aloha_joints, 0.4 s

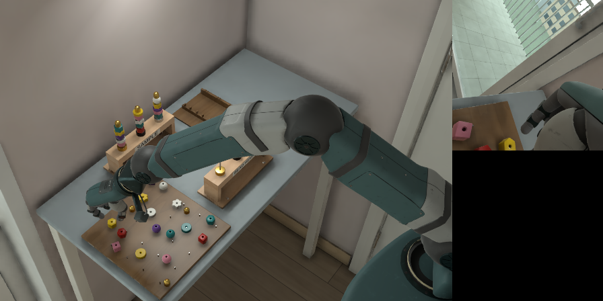R joints -33 49 81 13 -13, 633 386 51, 9 -10 -99, 73 69 0, 16, tips 15 25 125, 16 68 126, 6 44 74. Torso joints 581. Base. Camera -91 673 1090, 51 -44 -74, -64 -76 2
[-0.583, 0.859, 1.408, 0.221, -0.220, 0.16, 0.015, 0.025, 0.125, 0.016, 0.068, 0.126, 0.006, 0.044, 0.074, 0.581, 0.000, 0.000, 0.000]

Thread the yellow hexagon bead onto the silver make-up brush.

[-0.585, 0.874, 1.407, 0.203, -0.217, 0.16, 0.015, 0.025, 0.125, 0.016, 0.068, 0.126, 0.006, 0.044, 0.074, 0.581, 0.000, 0.000, 0.000]
